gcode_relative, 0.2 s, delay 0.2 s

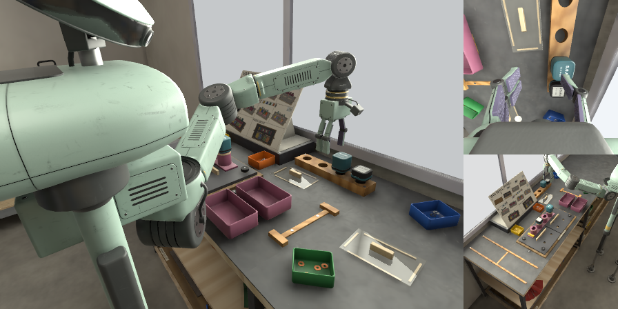R 794 68 151, -1 0 -100, 100 -1 -1, 75. Base. Camera 96 -447 514, 48 77 -42, 83 -55 -7

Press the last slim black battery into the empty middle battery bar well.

G91 G1 X17.0 Y-24.8 Z-9.4
